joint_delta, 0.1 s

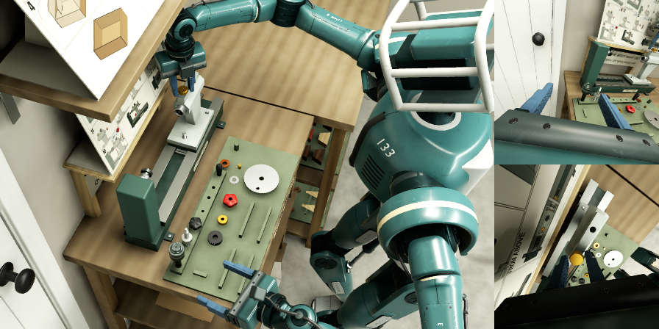R joints 95 35 -80 72 90 -103 -79, 559 -227 269, 0 0 -100, -89 -45 0, 31. L joints -30 80 4 131 -15 -10 -98, 445 257 196, 83 -49 -26, -51 -86 -1, 86. Torso joints 450. Base. Camera 406 776 1324, -1 -59 -80, -100 -3 4

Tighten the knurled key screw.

R495500508500495497362486 L501501500500500500500500
